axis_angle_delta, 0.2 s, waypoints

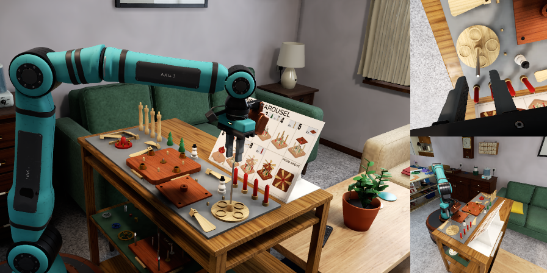R 548 -395 207, 0 0 -100, 3 100 0, 30. Base. Camera -205 -1133 675, 61 70 -36, 77 -64 4

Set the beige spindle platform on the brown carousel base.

position: 0.0 -0.1 -1.3; rotation: -0.66 0.11 -0.74 0.7
base: 0.0 0.0 0.0
